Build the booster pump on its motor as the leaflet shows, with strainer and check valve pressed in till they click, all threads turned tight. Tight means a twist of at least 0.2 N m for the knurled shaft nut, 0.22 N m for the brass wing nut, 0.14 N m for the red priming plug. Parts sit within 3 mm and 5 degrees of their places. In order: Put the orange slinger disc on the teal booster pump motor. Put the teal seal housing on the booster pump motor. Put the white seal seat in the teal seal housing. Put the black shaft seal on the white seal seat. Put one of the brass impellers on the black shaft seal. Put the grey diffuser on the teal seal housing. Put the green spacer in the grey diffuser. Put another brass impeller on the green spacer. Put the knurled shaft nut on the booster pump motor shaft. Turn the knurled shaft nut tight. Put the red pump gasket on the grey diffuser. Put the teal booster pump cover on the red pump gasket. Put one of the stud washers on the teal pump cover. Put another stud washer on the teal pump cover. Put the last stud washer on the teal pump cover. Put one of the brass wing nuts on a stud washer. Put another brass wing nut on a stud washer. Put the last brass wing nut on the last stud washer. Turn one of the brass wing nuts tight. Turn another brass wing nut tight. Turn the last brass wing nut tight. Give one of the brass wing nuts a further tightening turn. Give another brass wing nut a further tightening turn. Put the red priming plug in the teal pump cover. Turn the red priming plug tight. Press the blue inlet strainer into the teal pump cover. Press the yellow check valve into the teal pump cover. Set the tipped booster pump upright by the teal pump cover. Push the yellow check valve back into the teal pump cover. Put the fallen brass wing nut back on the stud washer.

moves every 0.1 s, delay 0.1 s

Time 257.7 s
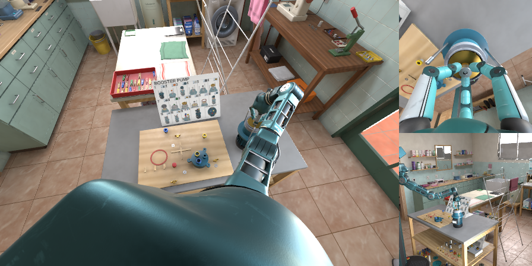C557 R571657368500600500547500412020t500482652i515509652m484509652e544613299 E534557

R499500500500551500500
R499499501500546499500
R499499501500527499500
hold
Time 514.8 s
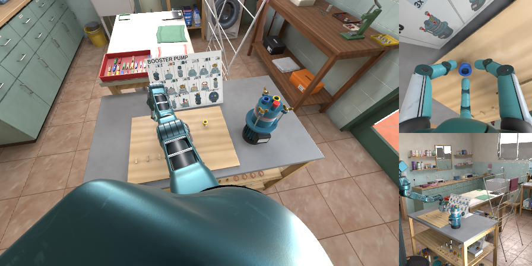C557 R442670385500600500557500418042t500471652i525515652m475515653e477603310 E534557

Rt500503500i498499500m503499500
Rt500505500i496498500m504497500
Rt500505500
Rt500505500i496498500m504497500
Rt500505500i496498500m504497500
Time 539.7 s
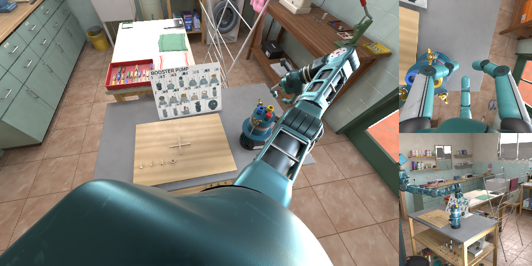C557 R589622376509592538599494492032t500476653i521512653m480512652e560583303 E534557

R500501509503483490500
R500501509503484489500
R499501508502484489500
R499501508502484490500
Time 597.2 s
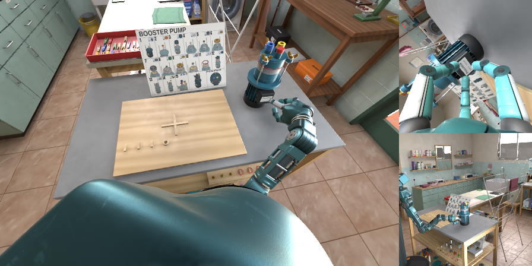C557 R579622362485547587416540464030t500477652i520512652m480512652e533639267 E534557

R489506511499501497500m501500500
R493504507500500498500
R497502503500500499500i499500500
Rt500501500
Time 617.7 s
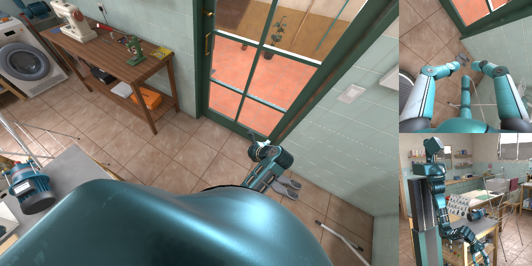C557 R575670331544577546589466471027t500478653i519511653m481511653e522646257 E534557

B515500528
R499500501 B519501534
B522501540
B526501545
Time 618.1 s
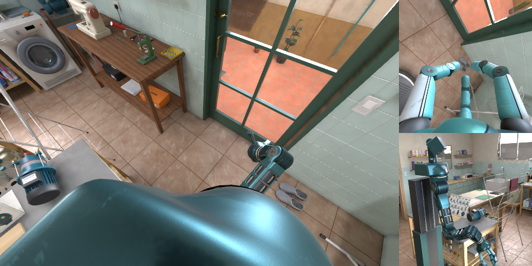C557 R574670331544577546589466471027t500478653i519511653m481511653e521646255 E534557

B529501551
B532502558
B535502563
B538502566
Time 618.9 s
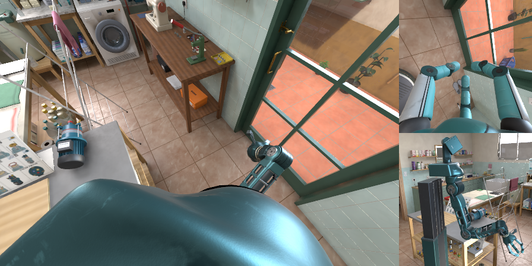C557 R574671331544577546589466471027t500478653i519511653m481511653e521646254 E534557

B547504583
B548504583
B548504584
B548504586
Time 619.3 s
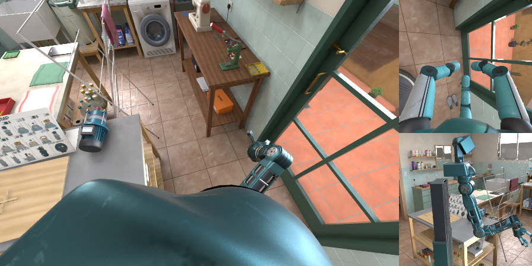C557 R574671331544577546589466471027t500478653i519511653m481511653e521646254 E534557

B549504586
B548504584
B548504584
B546504581
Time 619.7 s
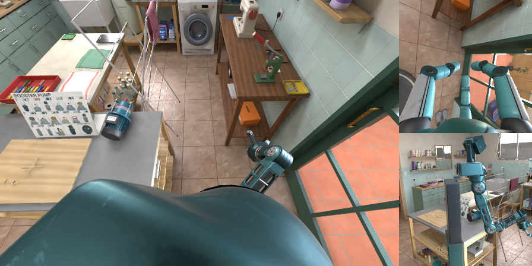C557 R574671331544577546589466471027t500478653i519511653m481511653e520646254 E534557

R499499500 B545504579
B543504576
B541504572
B539503567
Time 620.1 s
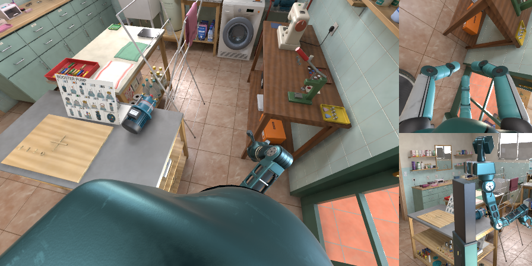C557 R574671331544577546589466471027t500478653i519511653m481511653e521646254 E534557

B537503562
B534503559
B530503553
B527502546
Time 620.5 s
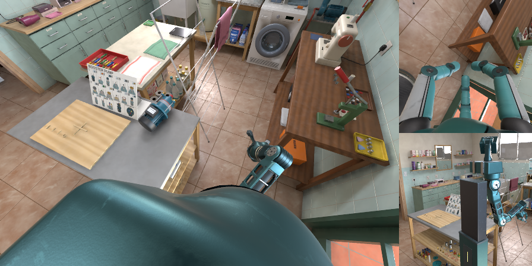C557 R574671331544577546589466471027t500478653i519511653m481511653e521646256 E534557

B524502539
R500499498 B521502534
B517501527
B513501521
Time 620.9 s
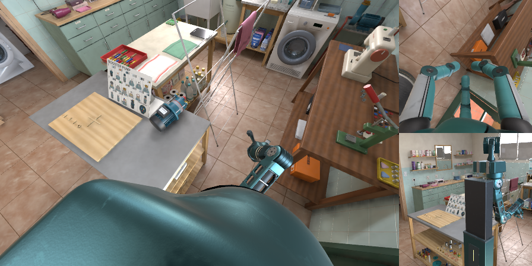C557 R574671331544577546589466471027t500478653i519511653m481511653e521646255 E534557

R500500499 B509501515
B505501510
R500499498 B504501504
B511501502
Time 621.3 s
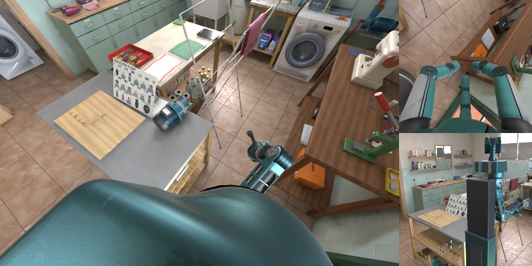C557 R574671331544577546589466471027t500478653i519511653m481511653e521646256 E534557

B524501501
B539501497
B551500492
B558500491
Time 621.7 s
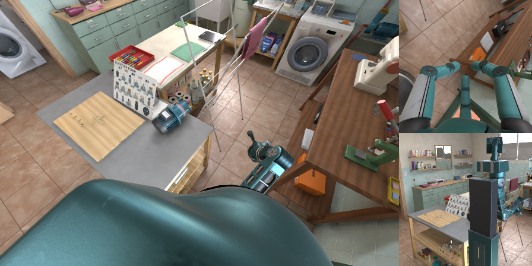C557 R575670332545576546589466471027t500478653i519511653m481511653e523646259 E534557

B560499492
B559499492
B554499493
B544499494
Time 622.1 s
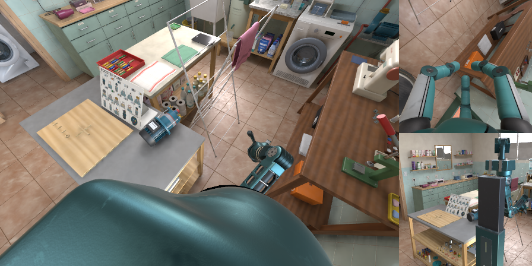C557 R574671330544577546589466471027t500478653i519511653m481511653e519646253 E534557

B531499495
B517499496
R498498497 B505499500
B501499511
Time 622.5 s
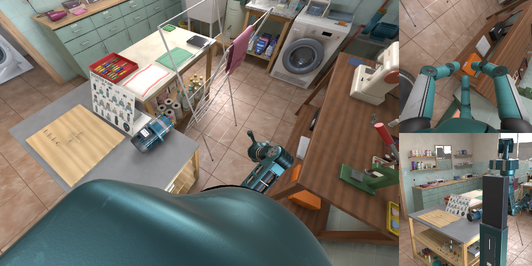C557 R574671330544577545589466471027t500478653i519511653m481511653e520646255 E534557

B502499524
R499500501 B504499536
B506499545
B508499554
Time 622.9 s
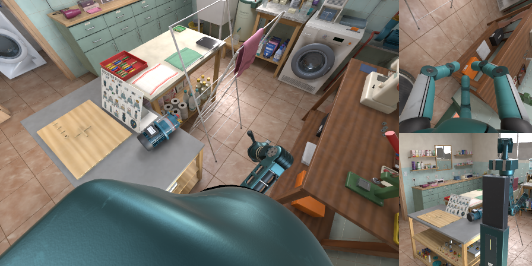C557 R575670331544577546589466471027t500478653i519511653m481511653e522646256 E534557

R500500501 B509499561
B510500569
R498499499 B510500574
B511500578
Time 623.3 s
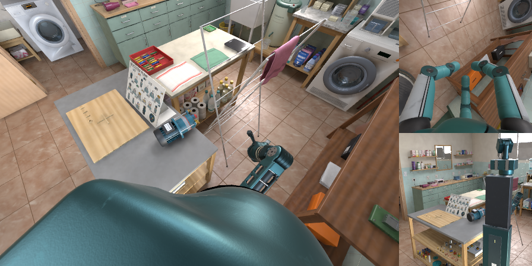C557 R574670331544577546589466471027t500478653i519511653m481511653e522646255 E534557

B511500580
R500500501 B512500582
B511500582
B511500580
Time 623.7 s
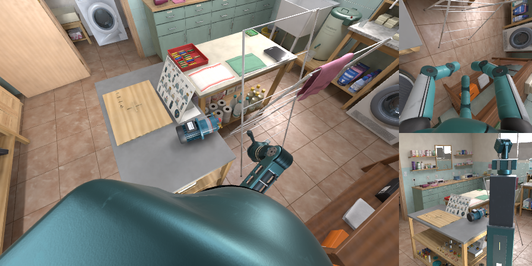C557 R574671331544577546589466471027t500478653i519511653m481511653e522646255 E534557

B511500577
B511500572
B509500566
B508500559
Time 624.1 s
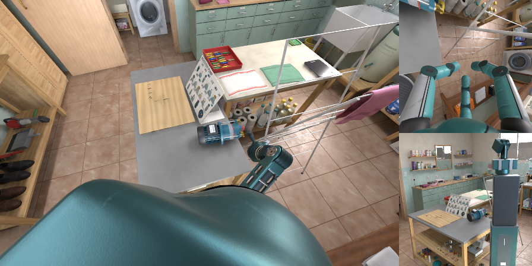C557 R574670331544577546589466471027t500478653i519511653m481511653e522646255 E534557

B507500550
R500500499 B506500539
B504499528
R501500499 B503499517
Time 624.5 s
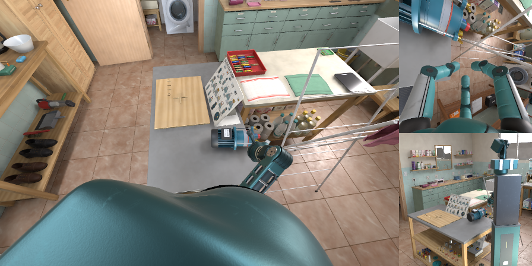C557 R574671331544577546589466471027t500478653i519511653m481511653e522646256 E534557

hold
R501499499
hold
hold
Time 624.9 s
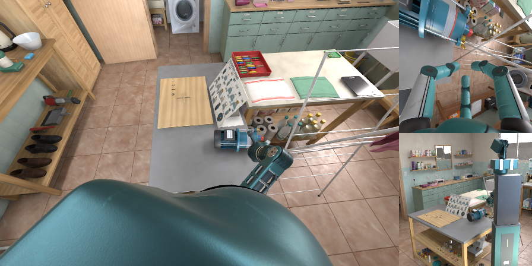C557 R574671331544577546589466471027t500478653i519511653m481511653e521646256 E534557

hold
hold
Rt500485500i510506500m490506500 B500500500
Rt500477502
Rt500469503
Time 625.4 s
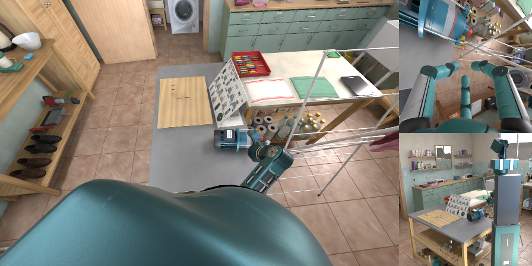C557 R575670331544577546589466471031t500476653i520512653m480512653e521646256 E534557

Rt500469500
Rt500469497
Rt500473496
Rt500481497
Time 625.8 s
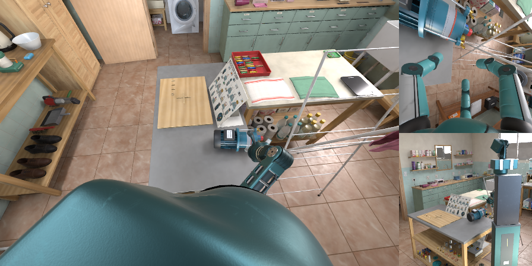C557 R575670331544577546589466471069t500437654i529517653m471517653e522646256 E534557

Rt500487498
Rt500489498
Rt500490497
Rt500490497
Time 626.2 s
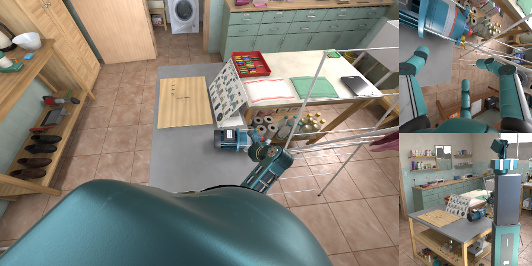C557 R575670331544577546589466471084t500415651i529517653m471517653e521646256 E534557

Rt500490496
R499500501t500491497
R496501507497499502500t500491496
R491503515495499504500t500494497
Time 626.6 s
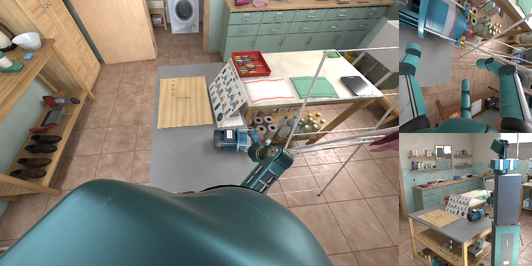C557 R574670331544577546589466471093t500402646i529517653m471517653e521646256 E534557

R488504521493498505500
R486505524492498506500
R486505525492497507500
R485505524492497507500
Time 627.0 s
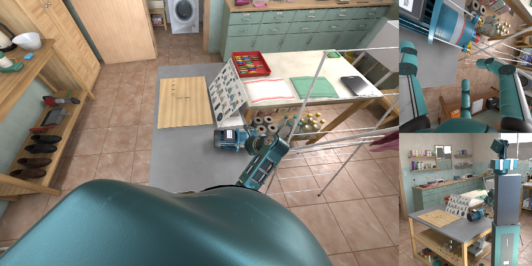C557 R570672339538584539592469476097t500397644i529517653m471517653e525643264 E534557

R485504524492497506500
R485505524492497506500
R486505524492497507500
R486505524492497507500
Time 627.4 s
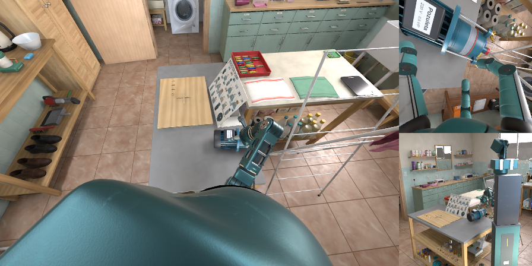C557 R563675349528591530596476484097t500396643i529517653m471517653e529637276 E534557

R485504525492498507500
R486504524493498507500
R487504520494498506500
R490503516496498505500
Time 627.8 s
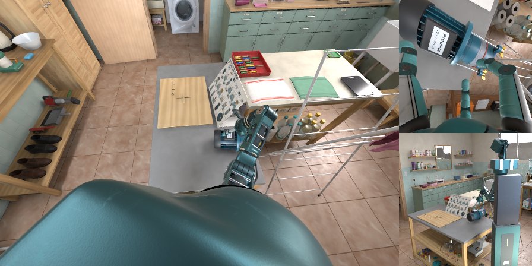C557 R556677359518596519598484489097t500396643i529517653m471517653e532629289 E534557

R494501509498498503500
hold
R500500499500500500500
hold
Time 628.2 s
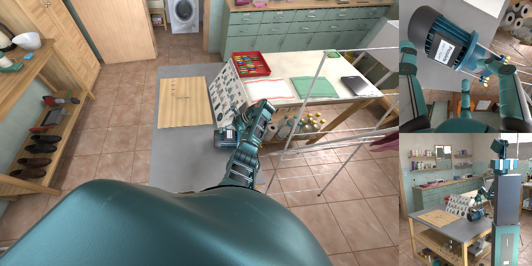C557 R553678363513598515599488492097t500396643i529517653m471517653e533624294 E534557

R501501500
R501507502500500502500
R502513503500499504500
R503517503501499506500
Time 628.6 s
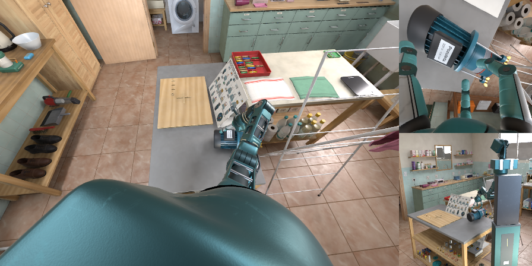C557 R554679363512598515599489492097t500396643i529517653m471517653e534623295 E534557

R503517503501499506500
R502515502
R502511502
R501509501500500501500
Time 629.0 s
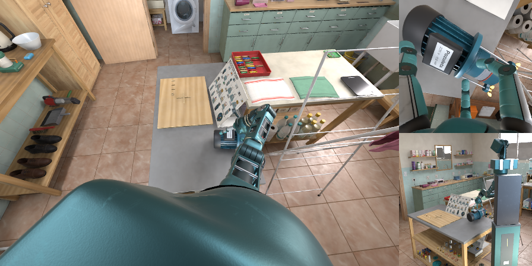C557 R554686364505599516600496493097t500396643i529517653m471517653e537619297 E534557

R501507501
R501508501
R501508501
R501508502
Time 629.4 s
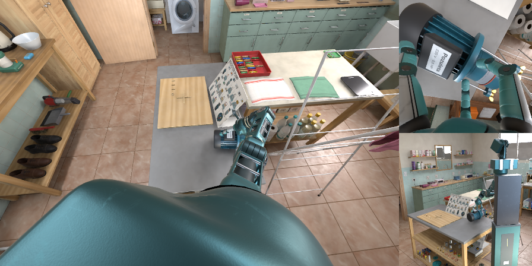C557 R555690365504599516600497493097t500396643i529517653m471517653e539616299 E534557

R501507501
R501504501t500499499
Rt500497498
R501502500500500499500t500495496
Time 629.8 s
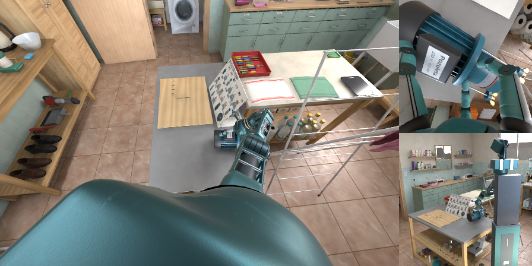C557 R555692365504599516600497494098t500395642i529517653m471517653e540612301 E534557

Rt500494496
hold
R499500500t500502501i499500500
Rt500508505i499499499
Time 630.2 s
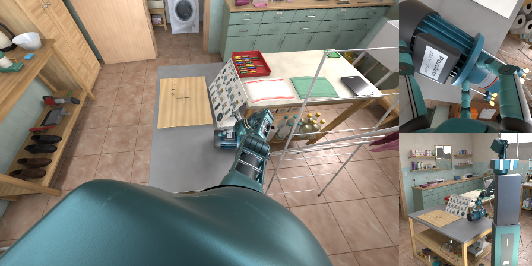C557 R555693365504599516600497494102t500388637i529517653m471517653e540612301 E534557

Rt500508506
Rt500505504
hold
Rt500502502i501500501
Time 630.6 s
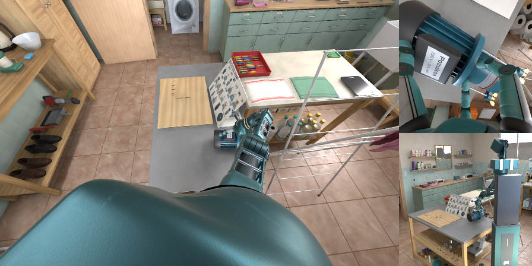C557 R555693365504599516600497494098t500394641i528516652m471517653e540613301 E534557

Rt500501501
Rt500501500
hold
hold
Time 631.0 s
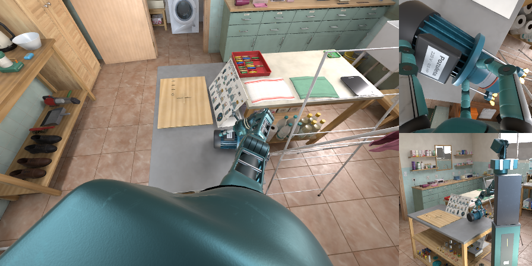C557 R555693365504599516600497494099t500393641i529517653m471517653e540613301 E534557

R498500501t500501500
R496500501t500499500
R495499500
R495499500t500501502
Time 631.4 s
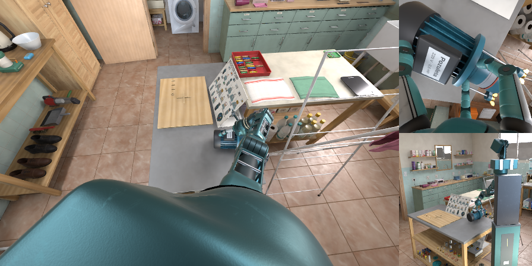C557 R554693365504599516600497494099t500394641i529517653m471517653e539614301 E534557

R495498500t500505503
R494498500t500506503
R493498500i499500499m501499499
R492497500500500499500t500501500i498499498m503499499
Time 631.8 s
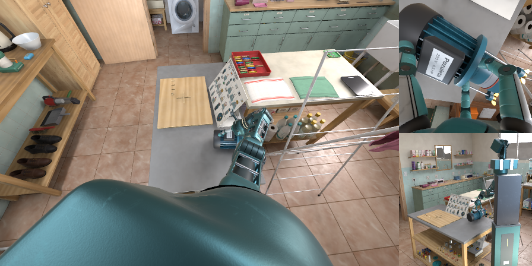C557 R553692365505599516600496493098t500397644i530517653m470517653e537616299 E534557

R490495501500500497500t500498499m504498498
R488494501499499495500i496497497m506497498
R485493501499499494500i494496498m508495498
R483492502500499494500i491495497m511494497
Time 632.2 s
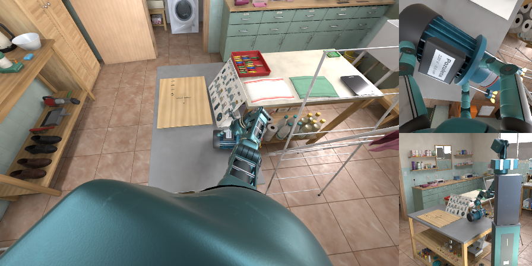C557 R551691365510598515599491493100t500397643i531518652m469518653e533620297 E534557

R480491502500499494500
R478489503500499494500
R476491502499499495500i494497500m506496498
R477495502499499496500i493496500m510494496
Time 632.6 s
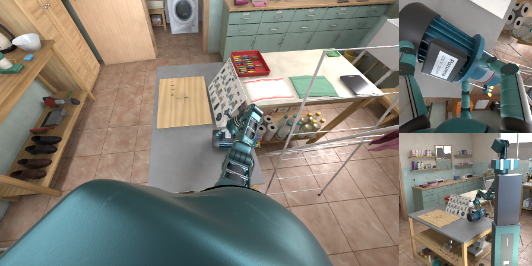C557 R548688366520597515598481493102t500396643i531518652m467519654e526625295 E534557

Ri502501501m512493495
R498500501i502501500m502499499
Ri502501500m500500501
Ri503502500m496502502
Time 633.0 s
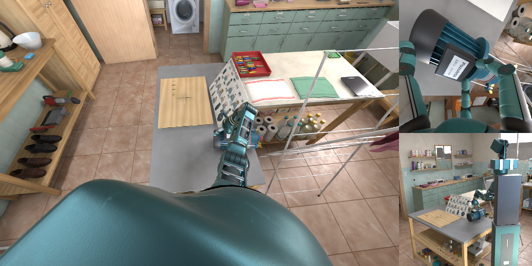C557 R545687366523596514597477493094t500396643i528516652m475515651e526626295 E534557

R498498501m494504503
R500491499m492505503
R502484498i499499500m493504502
R504479497i498499500m499500500
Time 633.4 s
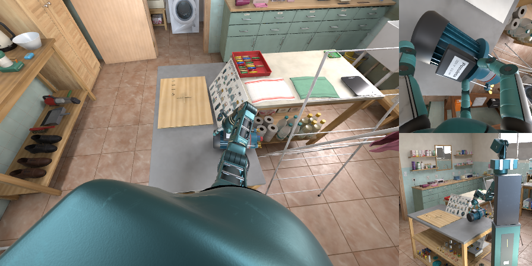C557 R545685366523596514597478494100t500396643i531518652m469518654e526626294 E534557

R504476496m504498498
R503474497m505497498
R502475497
R502478498
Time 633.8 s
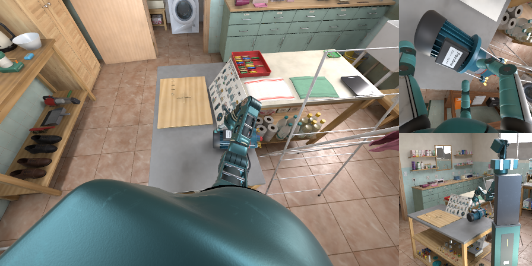C557 R546676364523596515597478494099t500396643i529517652m469518653e526626294 E534557

R502483498
R502490499
hold
hold
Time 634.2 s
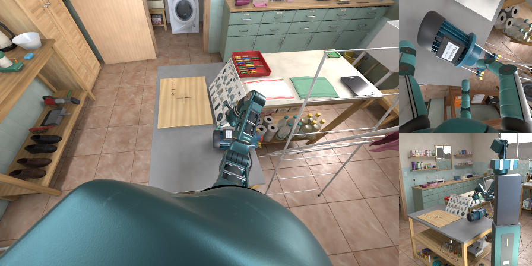C557 R547668364523596515597478494098t500396643i529517652m471517653e527625295 E534557

hold
R499500500
hold
Rt500520509i517510501
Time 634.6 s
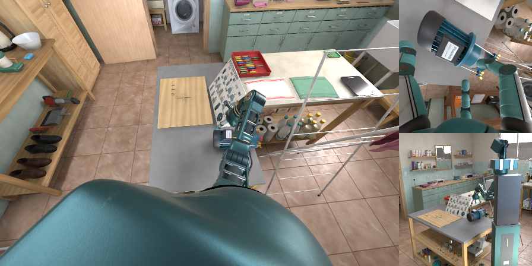C557 R547668364523596514597478494097t500396643i529517652m471517653e527625295 E534557

Rt500533514i521512502
Rt500535513i521512501
Rt500536507i521512499
Rt500528502i517510498
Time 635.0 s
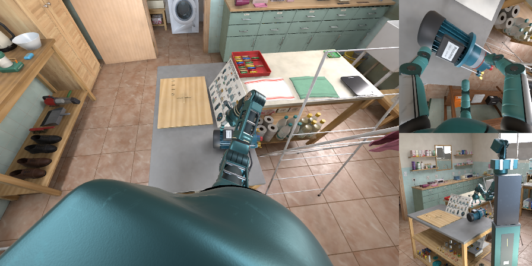C557 R547668364523596514597478494092t500425656i547527654m471517653e527625295 E534557

Rt500522499i514508498
Rt500517497i508505499
Rt500514496
Rt500511496
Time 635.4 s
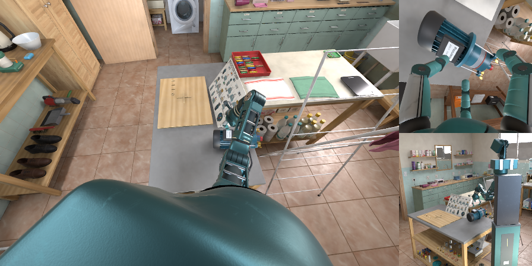C557 R547668364523596514597478494085t500456657i564537653m471517653e527625295 E534557

Rt500506497
hold
hold
hold
R507500504504499499500
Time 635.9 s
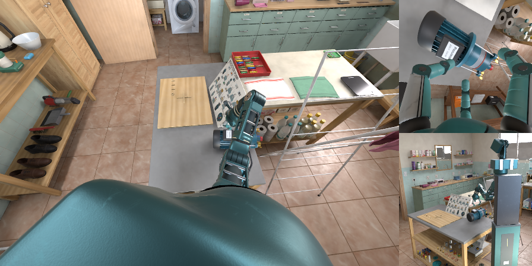C557 R547668364523596514597478494079t500467653i566538653m471517653e527625295 E534557

R514500508507497498500
R521500512511496496500
R527499514514495495500
R530498515515494494500
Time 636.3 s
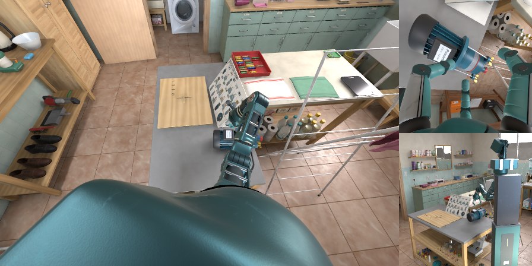C557 R552668367525594524597475495079t500467653i566538653m471517653e529626294 E534557

R530496514515494493500
R530495513514494492500
R529494511514494491500
R529493510514494490500
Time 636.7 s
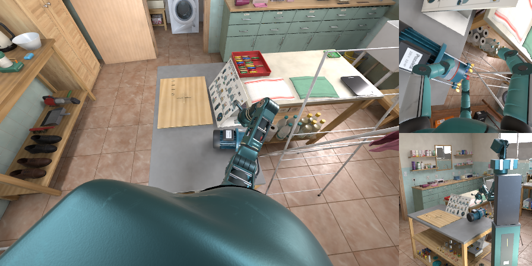C557 R565666374530584546594467497079t500467653i566538653m471517653e533627291 E534557

R529492509513494489500
R528491508512495489500
R527490506512495488500
R526490504511495488500
